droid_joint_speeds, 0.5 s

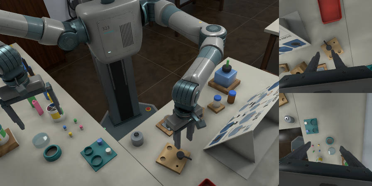R joints -8 125 7 120 120 -72 30, 438 -455 258, 0 0 -100, 0 -100 0, 128. L joints 90 8 -90 67 -90 90 -114, 703 -2 103, -1 0 -100, 13 -99 -1, 50. Torso joints 652. Base. Camera 1116 -310 833, -70 26 -67, 44 89 -11

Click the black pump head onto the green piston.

[0.00, 0.00, 0.00, 0.00, 0.00, 0.00, 0.00, 0.00, -0.06, -0.04, -0.03, -0.08, -0.04, -0.06, -0.03, 0.61, 0.000, 0.000, 0.000, 0.000]
